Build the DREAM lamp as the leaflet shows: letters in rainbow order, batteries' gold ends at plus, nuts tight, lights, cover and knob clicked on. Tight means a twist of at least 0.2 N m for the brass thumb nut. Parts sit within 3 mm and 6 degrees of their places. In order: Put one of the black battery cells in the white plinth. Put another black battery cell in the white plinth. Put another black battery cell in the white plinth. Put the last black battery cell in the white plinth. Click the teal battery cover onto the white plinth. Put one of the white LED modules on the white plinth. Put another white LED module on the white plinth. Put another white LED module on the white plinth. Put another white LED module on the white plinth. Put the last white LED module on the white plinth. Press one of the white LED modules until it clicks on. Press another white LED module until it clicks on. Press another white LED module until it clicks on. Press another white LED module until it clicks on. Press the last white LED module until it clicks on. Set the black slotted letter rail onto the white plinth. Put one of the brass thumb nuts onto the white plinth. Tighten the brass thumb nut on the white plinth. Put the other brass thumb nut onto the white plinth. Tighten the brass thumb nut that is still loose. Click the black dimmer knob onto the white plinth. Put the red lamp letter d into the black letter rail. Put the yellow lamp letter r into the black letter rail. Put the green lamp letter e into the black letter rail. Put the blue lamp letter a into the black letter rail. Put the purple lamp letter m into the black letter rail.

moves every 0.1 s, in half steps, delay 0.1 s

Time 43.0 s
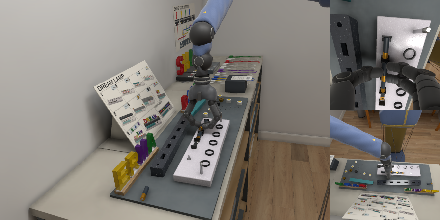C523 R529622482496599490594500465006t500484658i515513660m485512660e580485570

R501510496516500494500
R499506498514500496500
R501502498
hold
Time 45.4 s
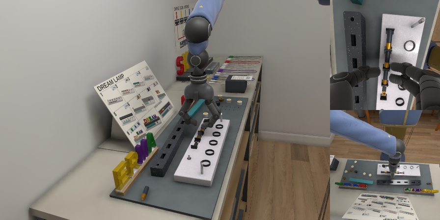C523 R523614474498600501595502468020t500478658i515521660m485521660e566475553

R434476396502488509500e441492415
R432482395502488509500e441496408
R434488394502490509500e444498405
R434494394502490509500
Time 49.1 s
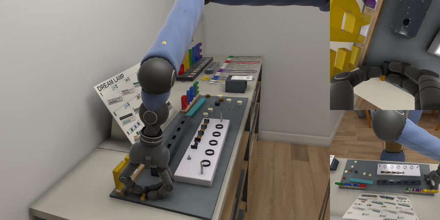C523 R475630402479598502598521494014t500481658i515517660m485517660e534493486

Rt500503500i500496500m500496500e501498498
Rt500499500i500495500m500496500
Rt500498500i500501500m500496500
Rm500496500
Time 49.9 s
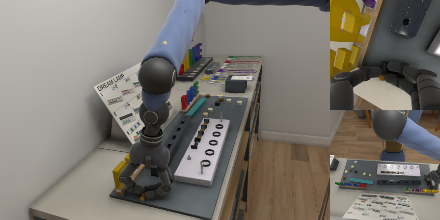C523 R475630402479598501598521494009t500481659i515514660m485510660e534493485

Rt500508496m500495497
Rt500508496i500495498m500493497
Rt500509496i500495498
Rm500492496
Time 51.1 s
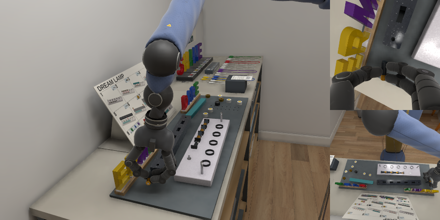C523 R483618412482598502598518488006t500483659i515512660m485511661e538484498

R575462594499514487500e533468597
R578470597499514487500e536478600
R578478597499514487500e540484601
R578484597498516487500e544492602
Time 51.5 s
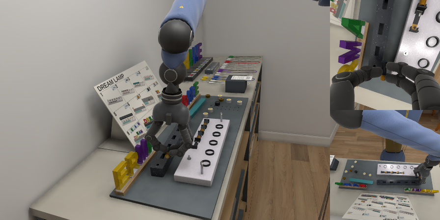C523 R499612433490599502597511478006t500483659i515512660m485511661e546477519

R579494595498516487500e548500603
R576502592498514487500e548506595
R565514579499512489500
R550524560500510492500
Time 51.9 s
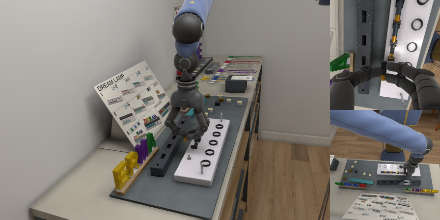C523 R515613452497600500595503468006t500483659i515512660m485511661e556478539

R530528533500506494500
R513524512
R504514499
R503506497
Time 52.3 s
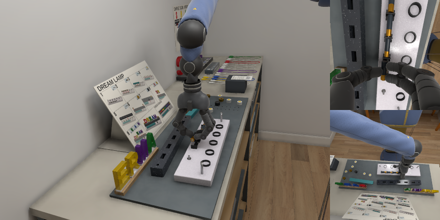C523 R519618457500600500594500465006t500483659i515512660m485511661e558481544

hold
hold
R501498498
hold
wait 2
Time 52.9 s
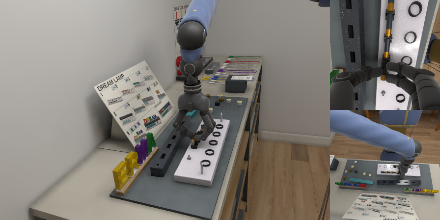C523 R519618457500600500594500465006t500483659i515512660m485511661e557482544

hold
hold
R499498496
hold
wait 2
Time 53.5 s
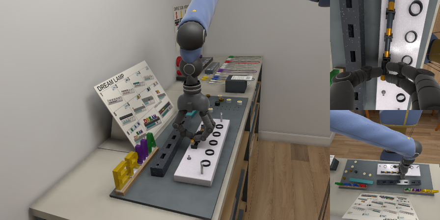C523 R518618457500600500594500465006t500483659i515512660m485511661e557482543

R503498497495500503500
R505498495491500504500
R505500495486500504500
R505502495484500506500t500510494i500495498m500490495
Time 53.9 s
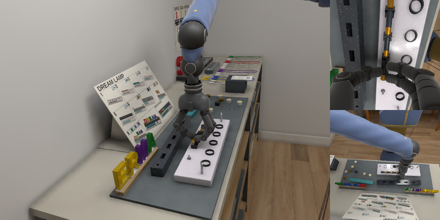C523 R519619456498600494594500465006t500483659i515512660m485511661e560484549

R505504495486500506500
R503504497491500504500
R502504501495500503500
R503506503498500501500
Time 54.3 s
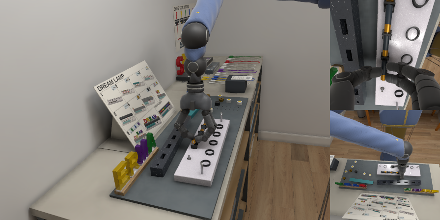C523 R519620456495599487594500465006t500483659i515512660m485511661e564488554

R503506503502500499500e499498498
R502506501507500498500
R501506496512500495500
R500508494516500494500
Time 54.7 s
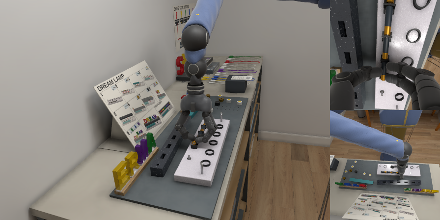C523 R520622457496599489594500465006t500483659i515512660m485511661e563487554

R499508496516500494500
R501506496514500496500
R501502496509500496500
R501498498504500499500
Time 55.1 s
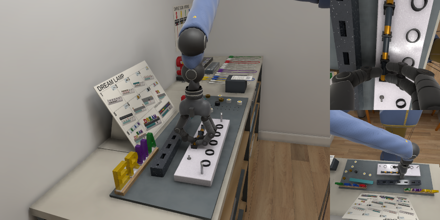C523 R520623457500600499594500465006t500483659i515512660m485511661e557486544

hold
hold
hold
Rt500508495i500496498m500492495
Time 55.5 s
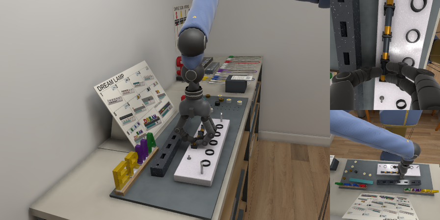C523 R520623457500600500594500465006t500483659i515512660m485511661e556485543

Rt500503498i500499499m500497498
Rt500499500i500501500m500501500
Rt500498500i500502500m500502500
Rt500496500i500504500m500504500
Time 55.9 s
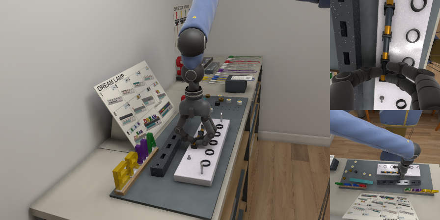C523 R520623457500600500594500465008t500482659i515512660m485512661e556485543

Rt500495500i500505500m500505500
Rt500496500i500507500m500508500
hold
Rt500500499
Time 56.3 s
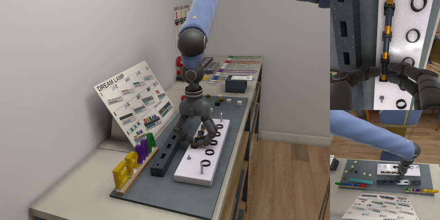C523 R520623457500600500594500465020t500477659i515519660m485519660e556485543

hold
hold
hold
hold
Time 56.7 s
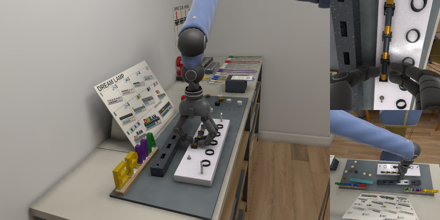C523 R520623457500600500594500465021t500477658i515520660m485521661e556485543

hold
hold
hold
hold
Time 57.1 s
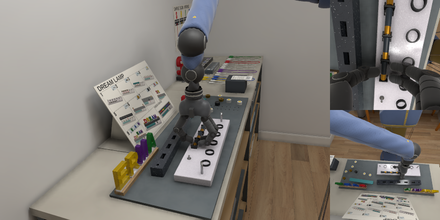C523 R520623457500600500594500465021t500477658i515520660m485521661e556485543

hold
hold
hold
hold
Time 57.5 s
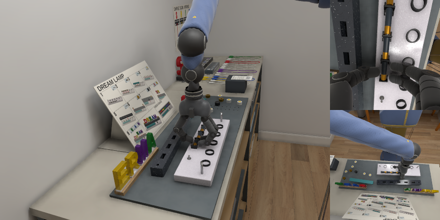C523 R520623457500600500594500465021t500477658i515520660m485521661e556485543

hold
hold
hold
hold
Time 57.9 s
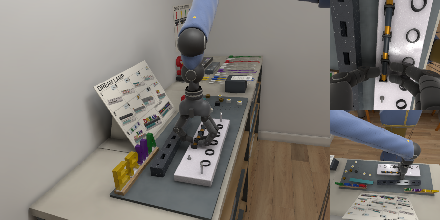C523 R520623457500600500594500465021t500477658i515520660m485521661e556485543

hold
hold
hold
hold
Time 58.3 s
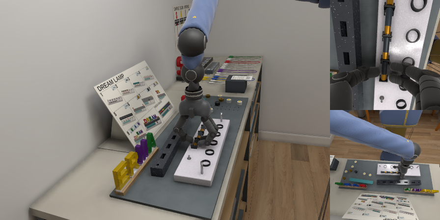C523 R520623457500600500594500465021t500477658i515520660m485521661e556485543

hold
hold
hold
hold
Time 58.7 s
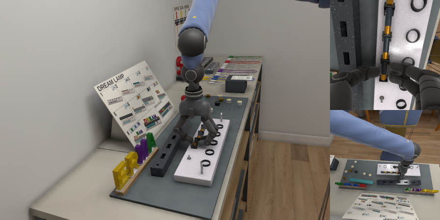C523 R520623457500600500594500465021t500477658i515520660m485521661e556485543

hold
hold
hold
hold
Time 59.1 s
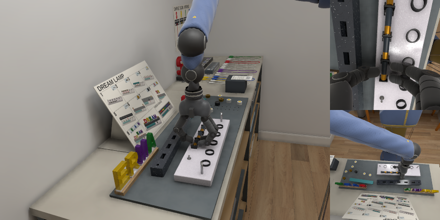C523 R520623457500600500594500465021t500477658i515520660m485521661e556485543

hold
hold
hold
hold
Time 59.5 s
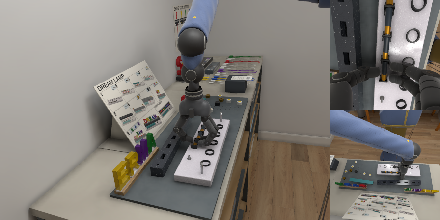C523 R520623457500600500594500465021t500477658i515520660m485521661e556485543

hold
hold
hold
hold
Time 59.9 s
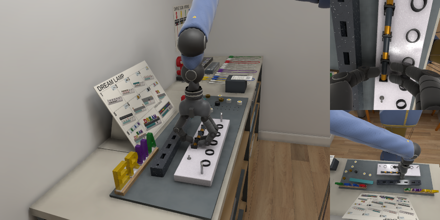C523 R520623457500600500594500465021t500477658i515520660m485521661e556485543

hold
hold
hold
hold
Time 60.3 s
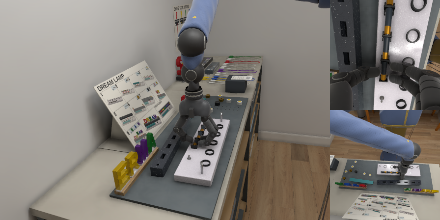C523 R520623457500600500594500465021t500477658i515520660m485521661e556485543

hold
hold
hold
hold
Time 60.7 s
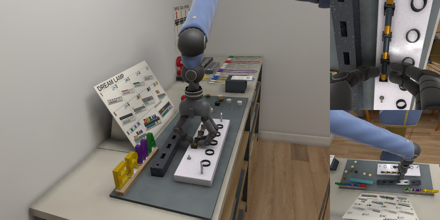C523 R520623457500600500594500465021t500477658i515520660m485521661e556485543

hold
hold
hold
hold
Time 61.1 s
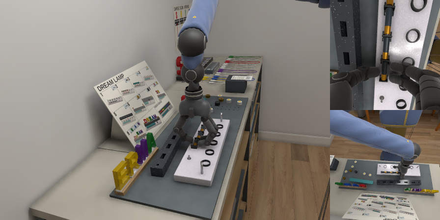C523 R520623457500600500594500465021t500477658i515520660m485521661e556485543

hold
hold
hold
hold
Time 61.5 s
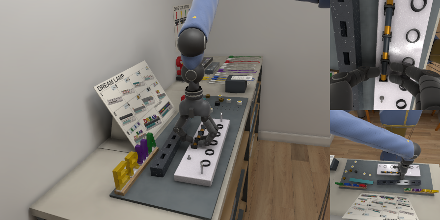C523 R520623457500600500594500465021t500477658i515520660m485521661e556485543

hold
hold
hold
hold
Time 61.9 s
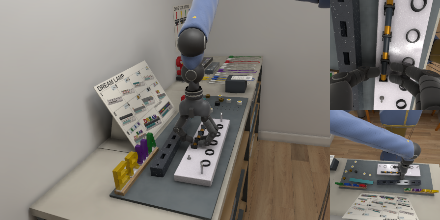C523 R520623457500600500594500465021t500477658i515520660m485521661e556485543

hold
hold
hold
hold
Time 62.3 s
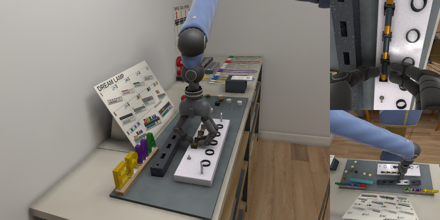C523 R520623457500600500594500465021t500477658i515520660m485521661e556485543

hold
hold
R503480497
R503462497
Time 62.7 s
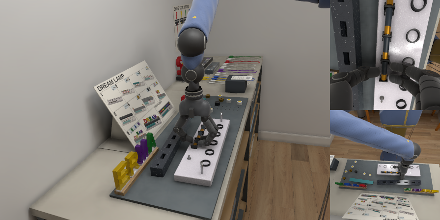C523 R520622457500600500594500465021t500477658i515520660m485521661e556485543

R501456498
R501462498
R501476498
hold
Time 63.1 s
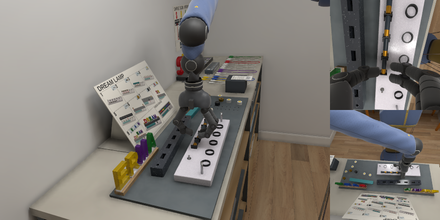C523 R520615457500600500594500465021t500477658i515520660m485521661e558480544

hold
hold
hold
hold
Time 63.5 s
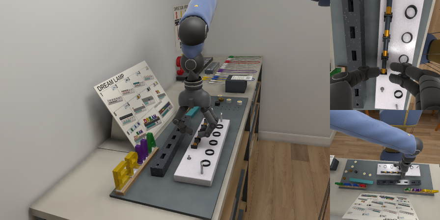C523 R520615457500600500594500465021t500477658i515520660m485521661e558480544

Rt500499503i500502502m500502502
Rt500486513i500515512m500515512
Rt500461521i500540520m500540520
Rt500444516i500553516m500553516
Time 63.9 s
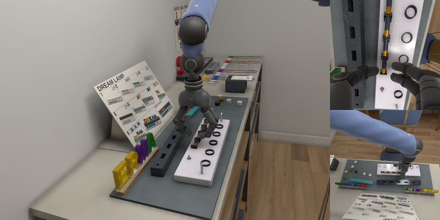C523 R520615457500600500594500465053t500462673i515537674m485537674e558480544

Rt500449505i500548506m500547506
Rt500469498
Rt500485497i500517497m500517497
Rt500494498
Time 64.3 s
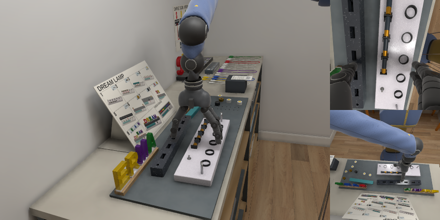C523 R520615457500600500594500465153t500410678i515585680m485585680e558480544

Rt500498499
Rm500502499
R501496498t500504499i500497499m500497499
R500484500t500512500i500489500m500488500
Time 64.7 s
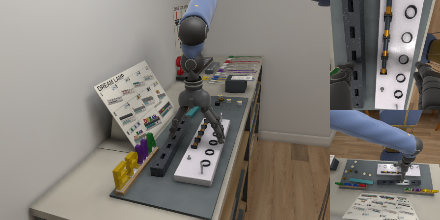C523 R520615457500600500594500465153t500409677i515589678m485589678e558480544

R500472506i500489500e510480507
R502466521t500510500i500489500m500489500
R502468536500502500500t500507499i500489499m500490499
R504474545t500506499i500489499m500490499
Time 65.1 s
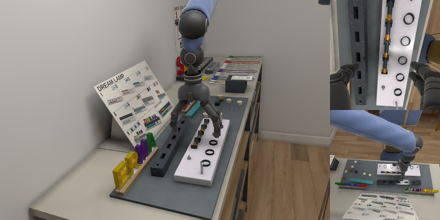C523 R520609461500600500594500465128t500424677i515573678m485573679e562475548

R503480549500502500500t500506500i500489500m500489500
R501484548t500507500i500488500m500488500
R501488548502502499500t500508500i500487500m500488500e529492535
R503490549502504499500t500508500i500488500m500488500e529492531
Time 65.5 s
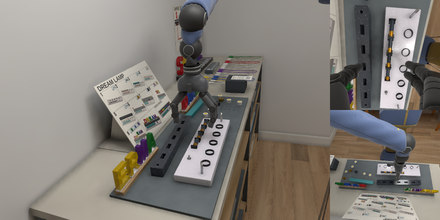C523 R520606472500600500593500464105t500432677i515559678m485559678e569473555

R503490549t500508500i500488500m500488500e532494534
R503492549500502500500t500509500i500488500m500488500e533498536
R502494551500502500500t500509500i500488500m500488500e533500536
R502496551500502500500t500510500i500488500m500488500e532504534
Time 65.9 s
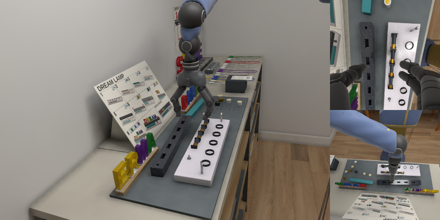C523 R521604483500600500593500462080t500442677i515544678m485545678e576471563

R502496551t500509500i500488500m500488500e532502532
R502496551502504501500t500511500i500489500m500488500
R503498549t500512500i500495500m500495500
R503500549t500512500i500496500m500495500
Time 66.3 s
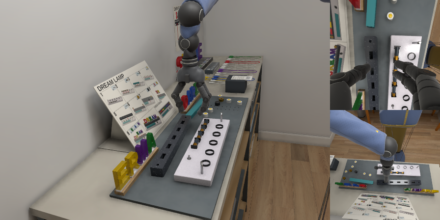C523 R521604495500600500592500460054t500455677i515532678m485532678e583471569

R502500551500502500500t500512500
R502500551t500503499i500497499m500496499
R503502549500502500500t500514496i500488497m500488497e530504525
R503504549502504501500t500502500i500499500m500499500
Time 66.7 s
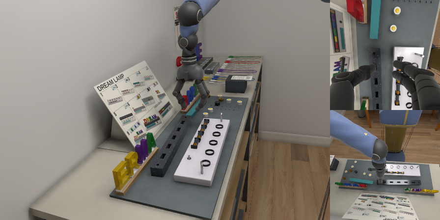C523 R521605506500600500591500459038t500466676i515527677m485527677e590472575

R503504549t500512497i500493498m500493498
R503504549t500498502i500506502m500506502
R502506551500502500500m500505501
R503508549
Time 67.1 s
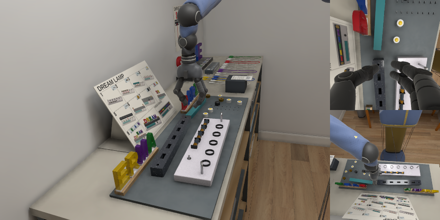C523 R522606516500600500591500458031t500472675i515526677m485525677e594473579

R503510549500502500500e526510520
R501514546502502501500e520510516
R501516546502504501500e518514516
R503522542e518520518
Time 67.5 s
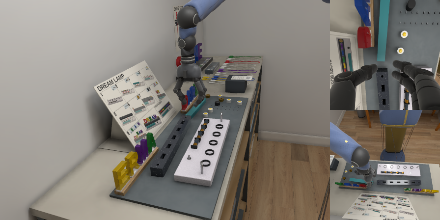C523 R522610527500600500590500456038t500469677i515530678m485529678e600475583

R502526536e513522514
R502526521e506520510
R502520509e499516504
R501512502
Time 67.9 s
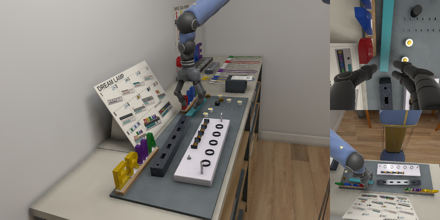C523 R522616534500600500589500455038t500469677i515530678m485529678e602479585

R501504498
hold
R501498496
hold
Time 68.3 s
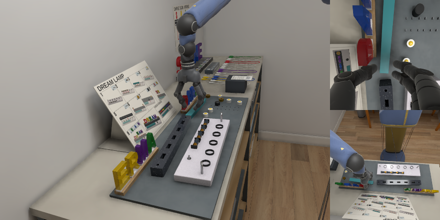C523 R522617534500600500589500455038t500469677i515530678m485529678e602480585

hold
hold
hold
hold
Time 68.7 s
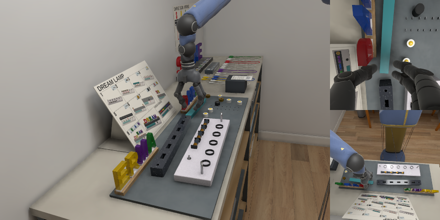C523 R522617534500600500589500455038t500469677i515530678m485529678e602480585

hold
hold
hold
hold
